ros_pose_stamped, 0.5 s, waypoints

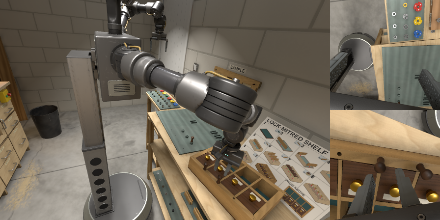R 395 -525 1010, 0 0 -100, -54 84 0, 32. L 423 402 1372, 0 0 -100, 94 -33 0, 110. Base. Camera -40 -836 1519, 37 80 -47, 92 -38 8
right_pose: {position: {x: 0.3946, y: -0.5254, z: 1.0101}, orientation: {x: -0.281, y: 0.960, z: 0.002, w: 0.000}}
right_gripper: {position: 0.0323}
left_pose: {position: {x: 0.4228, y: 0.4021, z: 1.3718}, orientation: {x: -0.816, y: -0.578, z: 0.001, w: 0.001}}
left_gripper: {position: 0.1100}
base: {forward: 0.0000, left: 0.0000, turn_left: 0.000}

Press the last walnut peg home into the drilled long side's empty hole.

right_pose: {position: {x: 0.4395, y: -0.3346, z: 1.0005}, orientation: {x: -0.277, y: 0.961, z: 0.001, w: -0.001}}
left_pose: {position: {x: 0.4232, y: 0.4026, z: 1.3717}, orientation: {x: -0.816, y: -0.578, z: 0.001, w: 0.001}}
